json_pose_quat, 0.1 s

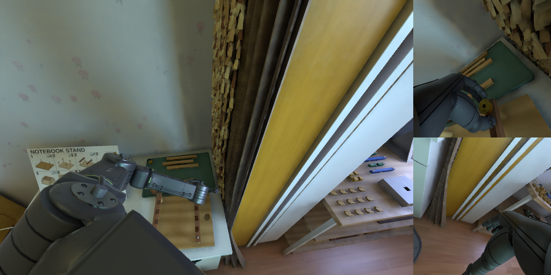R 223 -260 733, -9 -3 -100, 95 29 -10, 81, tips 13 -10 103, 18 89 104, 3 90 105, -11 90 102, -24 88 86. L 401 315 838, 0 0 -100, -56 -83 0, 33, tips 13 -17 104, 20 -62 105, 5 -62 105, -9 -34 55, -18 -33 50. Base. Head 35 45. Camera 118 47 1596, 58 41 -70, 58 -81 0
{"right": {"position": [0.223, -0.260, 0.733], "rotation": [0.028, -0.593, -0.804, 0.040], "gripper": 0.081, "thumb": [0.013, -0.010, 0.103], "index": [0.018, 0.089, 0.104], "middle": [0.003, 0.090, 0.105], "ring": [-0.011, 0.090, 0.102], "little": [-0.024, 0.088, 0.086]}, "left": {"position": [0.401, 0.315, 0.838], "rotation": [0.002, 0.956, -0.293, -0.001], "gripper": 0.033, "thumb": [0.013, -0.017, 0.104], "index": [0.020, -0.062, 0.105], "middle": [0.005, -0.062, 0.105], "ring": [-0.009, -0.034, 0.055], "little": [-0.018, -0.033, 0.050]}, "base": [0.000, 0.000, 0.000], "head": [0.619, 0.779]}

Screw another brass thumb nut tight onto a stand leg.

{"left": {"position": [0.401, 0.315, 0.839], "rotation": [0.001, 0.956, -0.292, -0.001], "gripper": 0.029, "thumb": [0.013, -0.020, 0.104], "index": [0.020, -0.060, 0.105], "middle": [0.005, -0.059, 0.105], "ring": [-0.009, -0.034, 0.054], "little": [-0.018, -0.033, 0.049]}, "head": [0.617, 0.779]}
